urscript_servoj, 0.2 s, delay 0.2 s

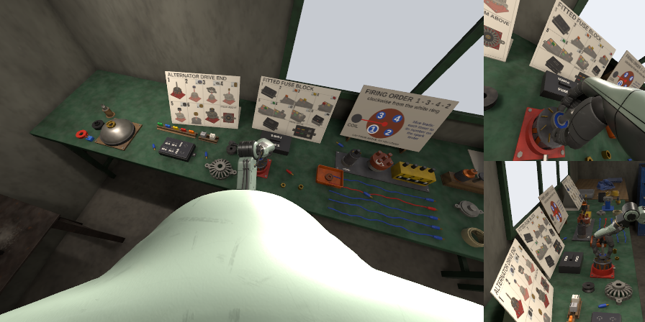R joints 5 3 104 -22 -76 36, 587 -104 106, 2 -1 -100, 75 -66 2, 36, tips 21 24 149, 31 80 151, 8 79 150, -14 51 67. Torso joints 715. Camera 96 -2 918, 50 -1 -87, -2 -100 0
servoj([0.0874, 0.0602, 1.8172, -0.3859, -1.3266, 0.6262])
rq_move(175)
set_thumb([0.021, 0.024, 0.149])
set_index([0.031, 0.080, 0.151])
set_middle([0.008, 0.079, 0.150])
set_ring([-0.014, 0.051, 0.067])
set_torso([0.715])

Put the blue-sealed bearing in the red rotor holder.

servoj([0.0875, 0.0581, 1.8202, -0.3853, -1.3287, 0.6247])
rq_move(159)
set_thumb([0.021, 0.020, 0.149])
set_index([0.031, 0.087, 0.150])
set_middle([0.008, 0.085, 0.150])
set_ring([-0.014, 0.051, 0.068])
